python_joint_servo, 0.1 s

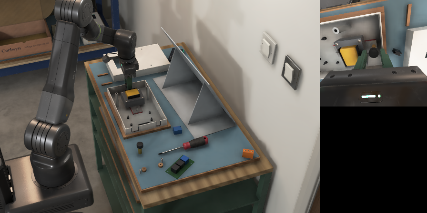R joints -50 44 84 0 52 -127, 447 352 82, 0 -1 -100, 6 100 -1, 34. Torso joints 423. Base. Camera 19 -1194 1370, 26 70 -66, 94 -34 1
arm.servo_j([-0.864, 0.773, 1.459, -0.006, 0.911, -2.213])
arm.gripper.move(0.034)
torso.move(0.423)
base.move(0.000, 0.000, 0.000)

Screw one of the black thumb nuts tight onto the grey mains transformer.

arm.servo_j([-0.862, 0.771, 1.460, 0.003, 0.908, -2.701])
arm.gripper.move(0.000)
